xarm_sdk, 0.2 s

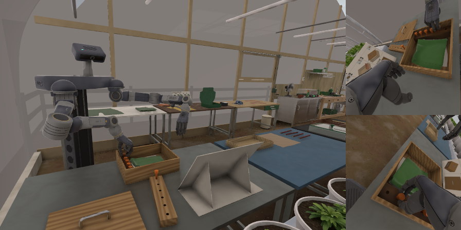R 344 -44 89, -12 -13 -98, 65 74 -18, 14, tips 15 32 124, 24 64 125, 6 60 125, -10 43 56, -22 42 51. L 614 230 199, -1 0 -100, -9 100 0, 58, tips 15 -10 124, 21 -83 125, 4 -84 125, -13 -84 122, -28 -85 109. Base. Camera 1006 -855 589, -37 90 -23, 92 39 3
right.set_servo_cartesian([343.9, -44.2, 89.2, -169.9, -0.2, 138.6])
right.set_gripper_position(127)
right.move_thumb(14.5, 32.3, 123.7)
right.move_index(23.5, 63.5, 125.3)
right.move_middle(5.5, 59.8, 125.2)
right.move_ring(-10.3, 43.0, 56.1)
right.move_little(-22.1, 41.8, 50.7)
left.set_servo_cartesian([614.1, 230.0, 198.9, 180.0, -0.5, -174.7])
left.set_gripper_position(515)
left.move_thumb(15.4, -10.0, 123.9)
left.move_index(20.9, -82.8, 125.1)
left.move_middle(4.1, -83.6, 125.0)
left.move_ring(-12.7, -83.6, 121.7)
left.move_little(-27.7, -85.4, 109.2)
base.move(0.0, 0.0, 0.0)

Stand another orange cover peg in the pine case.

right.set_servo_cartesian([344.7, -41.9, 91.8, -170.0, -0.1, 138.6])
right.set_gripper_position(138)
right.move_thumb(14.5, 31.3, 123.7)
right.move_index(23.5, 65.5, 125.3)
right.move_middle(5.5, 61.8, 125.2)
right.move_ring(-10.5, 43.2, 56.0)
right.move_little(-21.6, 41.4, 51.0)
left.set_servo_cartesian([614.0, 229.9, 199.1, 180.0, -0.5, -174.7])
left.set_gripper_position(521)
left.move_thumb(15.4, -9.8, 123.9)
left.move_index(20.9, -82.9, 125.1)
left.move_middle(4.2, -83.7, 125.0)
left.move_ring(-12.9, -83.1, 122.2)
left.move_little(-28.1, -85.1, 109.1)
